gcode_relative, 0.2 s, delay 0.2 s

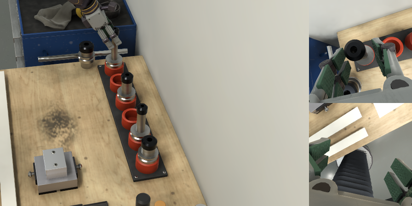R 506 51 242, 0 0 -100, 0 -100 0, 112. L 492 773 168, 36 35 -86, 70 -71 0, 56. Camera 1283 -491 1192, -32 68 -66, 87 49 8

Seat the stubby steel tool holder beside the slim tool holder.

T1 G91 G1 X-0.2 Y-0.4 Z0.1
T2 G91 G1 X-33.9 Y-8.5 Z-5.1 A-2.3 B2.3 C1.3 S74.6
